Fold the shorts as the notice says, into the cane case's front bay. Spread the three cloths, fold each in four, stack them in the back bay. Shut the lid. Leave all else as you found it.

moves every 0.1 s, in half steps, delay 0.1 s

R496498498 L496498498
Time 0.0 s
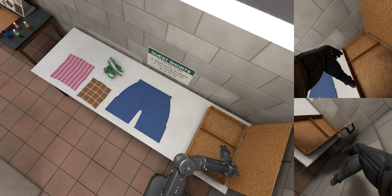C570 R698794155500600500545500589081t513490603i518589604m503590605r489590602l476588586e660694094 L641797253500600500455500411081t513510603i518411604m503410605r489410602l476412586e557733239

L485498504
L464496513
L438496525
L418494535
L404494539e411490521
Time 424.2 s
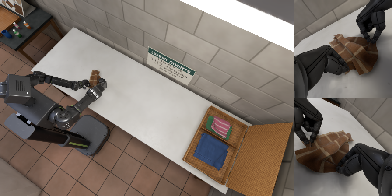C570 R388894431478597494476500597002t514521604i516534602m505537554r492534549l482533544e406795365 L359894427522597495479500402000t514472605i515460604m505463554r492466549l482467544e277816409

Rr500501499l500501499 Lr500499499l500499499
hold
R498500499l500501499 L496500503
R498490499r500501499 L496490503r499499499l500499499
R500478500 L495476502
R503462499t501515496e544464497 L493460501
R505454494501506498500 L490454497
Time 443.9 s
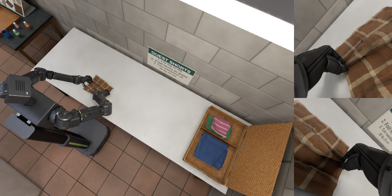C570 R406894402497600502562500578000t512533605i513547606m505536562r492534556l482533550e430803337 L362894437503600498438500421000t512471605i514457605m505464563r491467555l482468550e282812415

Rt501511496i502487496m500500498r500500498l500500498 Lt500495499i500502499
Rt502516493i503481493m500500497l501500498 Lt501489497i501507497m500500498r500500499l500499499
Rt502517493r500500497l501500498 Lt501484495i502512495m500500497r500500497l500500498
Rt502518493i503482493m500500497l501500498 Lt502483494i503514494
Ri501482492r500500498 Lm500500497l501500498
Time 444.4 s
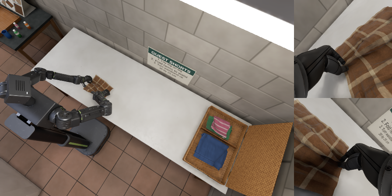C570 R407894402497600502562500578000t513534605i516545606m505536559r492534553l483533548e430803337 L362894437503600498438500421000t512470605i514457605m505464561r491467554l482467549e282812415

Rm500500497r500500498l500500498 Lm500500497r500500498l501499498
Rr500500498l500500498 Lr500500498
Rm500500497r500500498 Lm500500497r500500498l500500498
Rr500500498l500500498 Lr500500498l500500498
Rm500500498r500500498 Lm500500497r500500498
Rm500501498l500501498 Lr500499498l500500498
Rr500501499 Lm500499498r500499498l500499498
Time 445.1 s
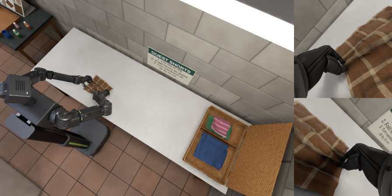C570 R406894402497600502562500578000t512534605i514545606m505536554r492533549l482533544e430803337 L362894437503600498438500421000t513470605i514457605m506464555r492467549l482467545e282812415

Rm500501499
Rr499501499l500501499 Lm500499499r500499499
R499504497r499501499 L497504501l500499499
R499494497 L497492501r500499499
R498480499r500501499l500501500e513484500 L499478502r500499499e494486513
R499460502r500501499e521474499 L499458502
R498444504e528464498 L498446504
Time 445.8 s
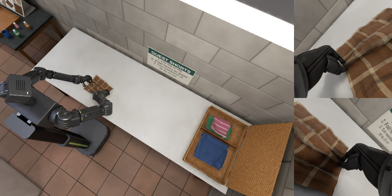C570 R407892402497600502562500578000t512535605i514545606m505538553r492535547l482535543e430802337 L363892437502600498438500421000t513470605i514457605m506462553r492464547l482465542e281811415

R500438504r500501500e530464495 L498438504501500498500
R502436505503498499500e528464494 L498436504
R503436508504496497500 L502434505504498497500
R506436510504496496500 L501436507504496497500
R508436515504496497500 L504438509504496496500
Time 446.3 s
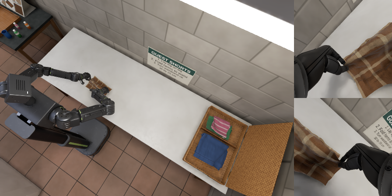C570 R407879404498600503561499579000t512535605i514545606m505538553r492536547l482535543e436795337 L363879438504600499439502421000t513470605i514457605m506462553r492464547l482465542e277805420

R511438519504496497500 L504440511504496496500
R512442521504496497500e517466502 L505444512504496496500
R513446524504496496500e516466504 L505446516504496497500
R515450528506496496500e513468504 L508450520504496496500
R516454530506494496500 L511454523506494496500
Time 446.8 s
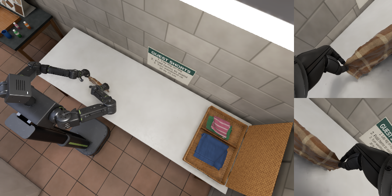C570 R410866408500600506558495581000t512535605i514545606m505538553r492536547l482535543e440788336 L365866441506600503442506419000t513470605i514457605m506462553r492464547l482465542e275801422

R521456535507494495500 L513456527506494496500
R523456538507494495500 L516456530506494496500
R525460544506494496500 L519460534506494496500
R527464545506494496500 L518464536507494495500e521486512
R522472540504496496500 L515472532
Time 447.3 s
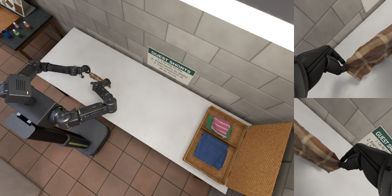C570 R416857416503599511555489583000t512535605i514545606m505538553r492536547l482535543e442782338 L369856447509599508446511417000t513470605i514457605m506462553r492464547l482465542e277799425

R518478531504496496500 L513480524504496496500
R509486518 L506488514
hold
hold
hold
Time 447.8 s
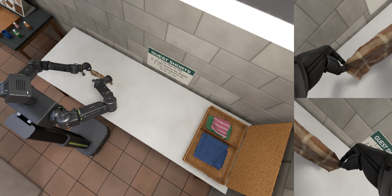C570 R419853422504599514552486584000t512535605i514545606m505538553r492536547l482535543e442780339 L371853452511599510448514416000t513470604i514457605m506462553r492464547l482465542e279797426

hold
hold
hold
hold
R496500498
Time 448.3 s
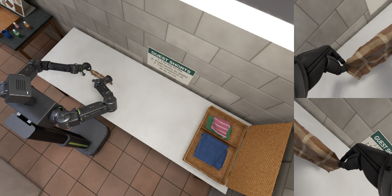C570 R419853422505599514552486584000t512535605i514545606m505538553r492536547l482535543e442780339 L371853452511599510448514416000t513470604i514457605m506462553r492464547l482465542e279797426

hold
hold
hold
hold
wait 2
R500512504 L500510504
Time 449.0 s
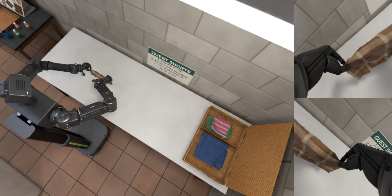C570 R419853421505599514552486584000t512535605i514545606m505538553r492536547l482535543e442780339 L371853452511599510448514416000t513470604i514457605m506462553r492464547l482465542e279797426

R504524509e494506508 L502524510
R506538510503500499500 L503538513503500499500
R505544507 L502546510
R496548498504500497500 L496548498504500497500
R490546488504500496500 L491548487506500496500
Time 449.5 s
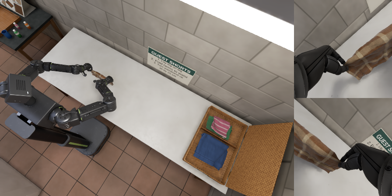C570 R421860423505599515552485584000t512535605i514545606m505538553r492536547l482535543e440782340 L372860454511599511448515416000t513470604i514457605m506462553r492464547l482465542e281799425

R483546476506500496500 L483548476506500496500
R479544470506500496500 L479544470506500496500
R478542464506500496500e492530485 L476542468504500496500
R477540466506500496500 L477542466504500496500
R475540465506500496500 L475540465506500496500e487520480
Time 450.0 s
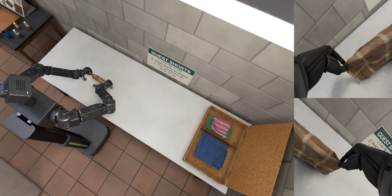C570 R417869418508598519552480583000t512535605i514545606m505538553r492536547l482535543e438790338 L369869448514598515448520417000t513470604i514457605m506462553r492464547l482465542e279805420

R476540463 L476540463
R476536463504500496500 L474536462506500496500
R474534462506500496500 L475538461
R474536462 L474536462504500496500
R475536461505500498500 L474536462506500496500
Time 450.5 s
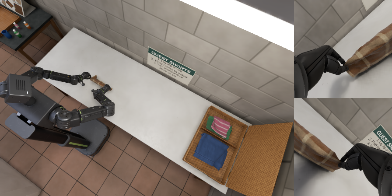C570 R412878410510597522551476582000t512535605i514545606m505538553r492536547l482535543e436797335 L364878441516597519449524418000t513470604i514457605m506462553r492464547l482465542e275810416

R475538461504500496500e487526485 L474538462506500496500
R475536461504500496500e487526487 L475538461
R474536462504500496500e484526487 L475538461504500497500
R474534462505500498500e486528484 L475536461504500496500
R473532460506500496500e486526484 L473532460506500496500
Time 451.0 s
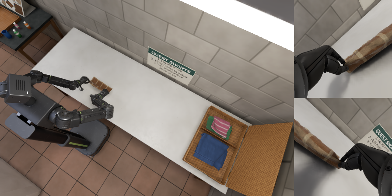C570 R407886402512596526551472581000t512535605i514545606m505538553r492536547l482535543e433803331 L359886433518596522449528419000t513469604i514457605m506462553r492464547l482465542e272814410

R472528457506500496500 L471528459506500496500
R470522456 L470524456506500496500
R470518456504500497500 L472520457e486510479
R474514462504500497500 L476514463504500497500e489508486
R479510470504500497500e491518478 L480508472
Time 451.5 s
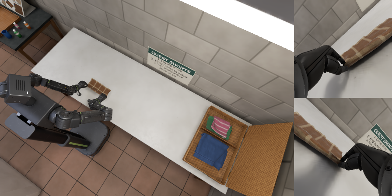C570 R402891393514595529550468580000t512535605i514545606m505538553r492536547l482535543e430808327 L353891424520594526450533420000t513469604i514457605m506462553r492464547l482465542e269818404

Re496512482 L488504483
L493502492501500498500
hold
hold
hold
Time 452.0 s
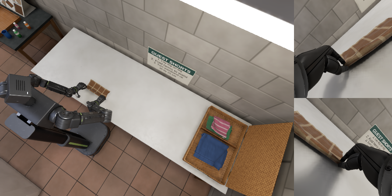C570 R400892390515594530550466580000t512535605i514545606m505538553r492536547l482535543e428811325 L352892421521594527450534420000t513469604i514457605m506462553r492464547l482465542e267819403

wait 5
R497502496503500499500t502515494i502484494m500500501 L496502496503500499500t501486495i502512495r500500501l500500501
R495504493504500497500t501509496i501490496m500499504r500499503l500500502e494510486 L495504493t501491497i501506497m500501504l501502502
R492504489t501497499i499502499m500499507r500497505l501497504 L490504488503500499500t500503500i499493500m500500505r500501505l501501504
R489502486t500501499i498502500m500501506r500499504l501498506 L491502487t500501500i499495500m500502507r500502507l500501504
R487498485t501497499i498511500m500500505r500500502 L487500485t500507500i499489500m500502504l500501503
R488496483t501501499i499505499m500500504r500500502l500500503e499508479 L487498485t500503500i499495500m500501503r500501504l500500501
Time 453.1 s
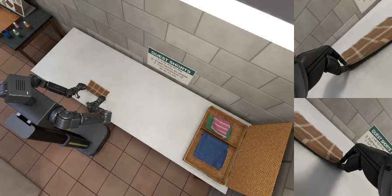C570 R399893389516593532549465579000t512531605i514543605m505537559r492534551l482533547e428812323 L351893419522593529451536421000t513470604i514453605m506463558r492466551l482466546e267819402

R488494483t501495499i499508498m500499502e500508473 L487496482t500507500i499492500m500500502l500500501
R488490483t500498500i500502500r500500502e502508470 L488492483t500503500i500497500r500500501l500500501
R489482486496500503500t500493501i499507501r500500502e506502470 L489482486497500501500t500508500i500492500m500499501
R493470492494500504500e513496469 L493470492494500504500t500503500i500497500l501501502
R500458500490500506500t500490500i500509500 L497456501490500506500t500507500i500493500
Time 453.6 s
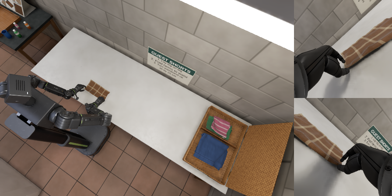C570 R397891385516594531550465580004t513527604i513552605m505537562r492534554l482533550e428814318 L348891416522593528450535421011t512477604i513444605m506464562r492467555l482467548e264819401

R504446511487500507500t500488500i500511500r500500501 L504446511487500507500t500507500i500493500
R513436524487500509500 L511438523485500508500
R519432534487500509500 L519432534485500508500
R523434543487500509500 L526434542484500510500e514466547
R524442546485500508500 L527442545487500509500
